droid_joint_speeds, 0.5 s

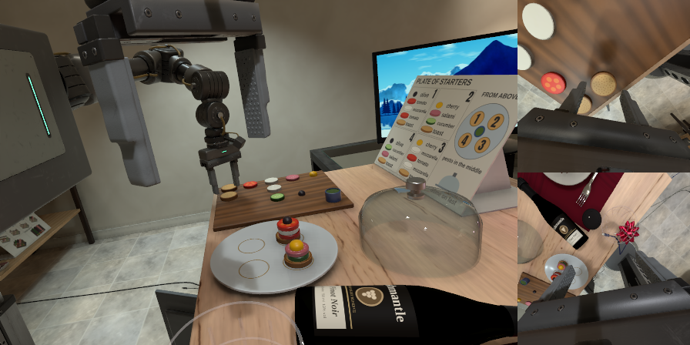R joints 137 31 -115 122 -69 34 -141, 431 -213 305, 0 0 -100, -64 -77 0, 110. L joints 106 68 -125 128 -70 -7 93, 364 423 51, 0 0 -100, -81 -58 0, 62. Torso joints 803. Base. Camera 464 -450 349, 0 95 -30, 99 -5 -15

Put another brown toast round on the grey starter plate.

[0.00, 0.00, 0.00, 0.00, 0.00, 0.00, 0.00, 0.00, -0.14, -0.04, -0.01, -0.08, 0.11, -0.09, -0.03, 0.47, 0.000, 0.000, 0.000, 0.000]
